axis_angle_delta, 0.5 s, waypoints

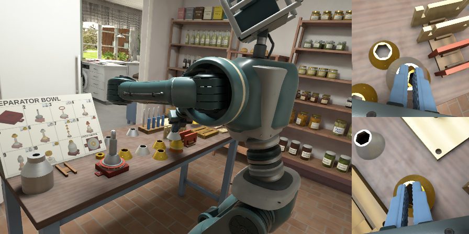R 547 -468 72, 29 50 -82, 87 -50 0, 9. L 389 -68 109, 49 -28 -82, -49 -87 0, 9. Base. Camera -257 727 470, 61 -74 -28, -75 -65 10

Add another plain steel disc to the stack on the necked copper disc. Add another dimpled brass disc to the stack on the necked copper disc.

right position: 0.0 0.0 0.0; rotation: 0.26 -0.93 -0.25 0.1; gripper: 1.1
left position: -1.0 -1.6 -3.1; rotation: -0.72 -0.54 -0.44 0.1; gripper: 1.1
base: 0.0 0.0 0.0
